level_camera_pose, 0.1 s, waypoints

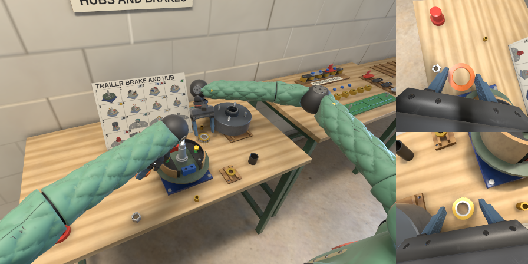R 75 706 817, 18 88 -44, -93 0 -38, 77. L -156 597 487, -53 85 -1, -1 1 100, 61. Base. Camera 757, 4 66 75, 100 -6 0
R519677454518588456407500462077 L461649372447585499499501600061 B500500500

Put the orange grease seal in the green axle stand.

L470643381448586499499500600051
